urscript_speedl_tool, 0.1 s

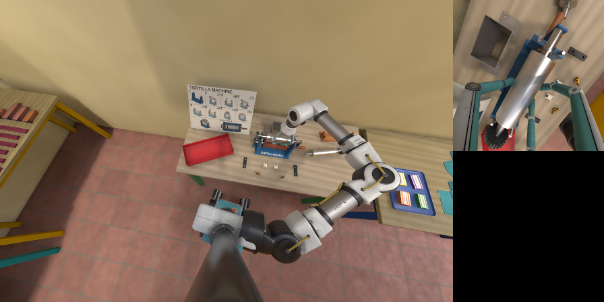R 323 861 399, 0 100 -1, -17 -1 -99, 47, tips 0 -39 199, 17 19 197, -17 19 197. Base. Camera 1016, -1 93 36, 100 1 0

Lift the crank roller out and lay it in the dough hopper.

speedl(in_tool([0.006, -0.019, -0.126, 0.00, 0.00, 0.00]), a=5)
rq_move(208)
set_thumb([0.000, 0.000, 0.000])
set_index([0.000, 0.000, 0.000])
set_middle([0.000, 0.000, 0.000])
set_base([0.000, 0.000, 0.00])
